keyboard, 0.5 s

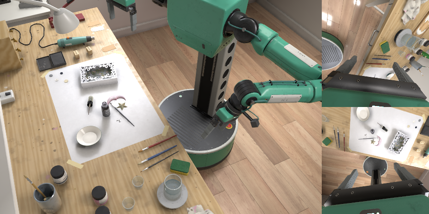R -148 683 1056, 0 100 0, -75 0 67, 110. L 203 946 718, -45 89 -11, -67 -41 -62, 110. Camera 1915, 0 75 66, 100 0 0

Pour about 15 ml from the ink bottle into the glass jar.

L> a109 r11 w74 k21 e36 j6
